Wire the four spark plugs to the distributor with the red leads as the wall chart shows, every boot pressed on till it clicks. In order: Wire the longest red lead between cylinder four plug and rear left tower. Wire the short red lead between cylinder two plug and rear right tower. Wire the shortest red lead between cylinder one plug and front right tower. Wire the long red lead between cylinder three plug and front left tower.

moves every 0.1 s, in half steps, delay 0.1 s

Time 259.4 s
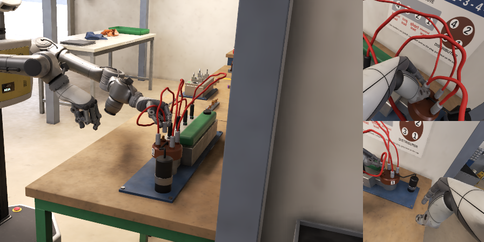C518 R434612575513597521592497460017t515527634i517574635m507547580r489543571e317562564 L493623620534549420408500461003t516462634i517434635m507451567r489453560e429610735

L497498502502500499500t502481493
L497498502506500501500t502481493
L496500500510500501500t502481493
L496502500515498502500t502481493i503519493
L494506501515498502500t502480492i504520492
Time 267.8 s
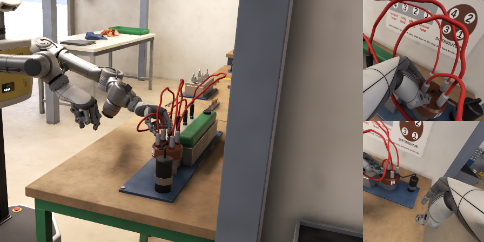C518 R433612575513597521592497460017t515527634i517574635m507547580r489543571e317562564 L492630620533559427408503461018t515474634i516424635m507454579r489457571e428610733

L484468538m500499501e515488535
L476458552e519484549
L464456560497500499500e516492560
L454460566492500498500e513504567
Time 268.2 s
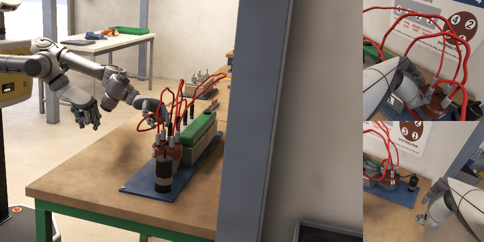C518 R434612575513597521592497460017t515527634i517574635m507547580r489543571e317562564 L488623628533559426408503461018t515474634i516425635m507453580r489457571e432608744

L447466573489500497500e510512576
L446472580488500500500e506516581
L459476589490500499500e502514583
L475480596493498500500e500508587
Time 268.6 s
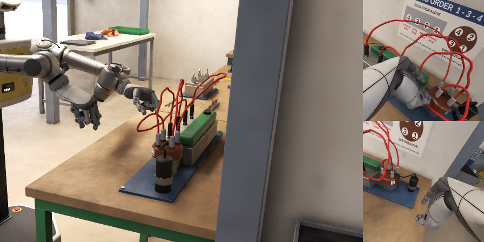C518 R433612575513597521592497460017t515527634i517574635m507547580r489543571e317562564 L477616645534552422408501460018t515474634i516425635m507453580r489457571e433611762

L491484600497496502500e497500586
L504486601501496502500e494494586
L511486601503496501500e491486588
L514488602504494502500e487486588
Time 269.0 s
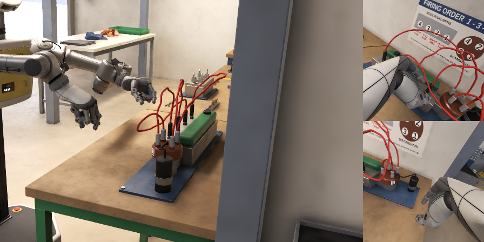C518 R433612575513597521592497460017t515527634i517574635m507547580r489543571e317562564 L476612666537551422410500457018t515474634i516425635m507453580r489457571e432609781

L515488604504494502500e482486584
L515490604504494502500e478480589
L514490602504494502500e474476587
L514488602503494501500e468476586
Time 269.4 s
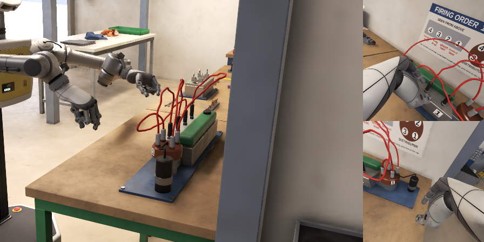C518 R433612575513597521592497460017t515527634i517574635m507547580r489543571e317562564 L479610688539553425412500453018t515474634i516425635m507453580r489457571e427605801

L513488600503494501500e464472583
L513490598504494502500e461470581
L512488591e461470569
L509490579503496501500e462472561
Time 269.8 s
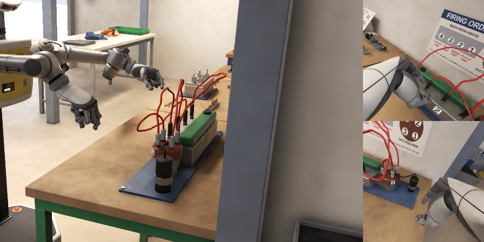C518 R433612575513597521592497460017t515527634i517574635m507547580r489543571e317562564 L483608709542555428413500450018t515474634i516425635m507453580r489457571e419598819

L507494557
L504494533501498502500
L501496513
hold
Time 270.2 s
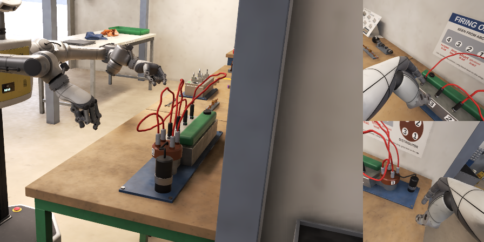C518 R433612575513597521592496460017t515527634i517574635m507547580r489543571e317562564 L484607720543556429414500448018t515474634i516425635m507453580r489457571e414595825

hold
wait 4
L498500501
hold
hold
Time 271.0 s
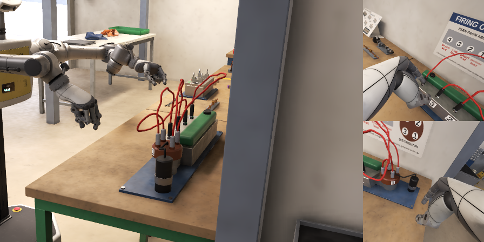C518 R434612575513597521592497460017t515527634i517574635m507547580r489543571e317562564 L485607720543557429414500448018t515474634i516425635m507453580r489457571e414595825

hold
hold
hold
hold
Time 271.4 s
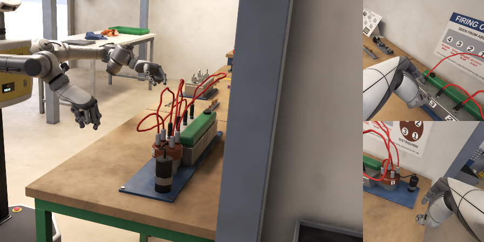C518 R434612575513597521591497460017t515527634i517574635m507547580r489543571e317562564 L485607720543557429414500448018t515474634i516425635m507453580r489457571e414595825

hold
hold
hold
hold
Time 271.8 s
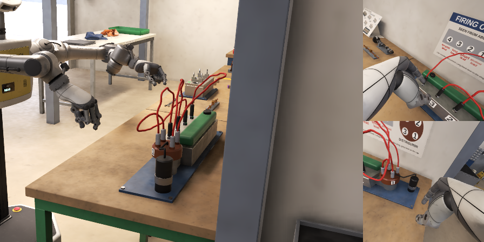C518 R434612575513597521591497460017t515527634i517574635m507547580r489543571e317562564 L485607720543557429414500448018t515474634i516425635m507453580r489457571e414595825

done
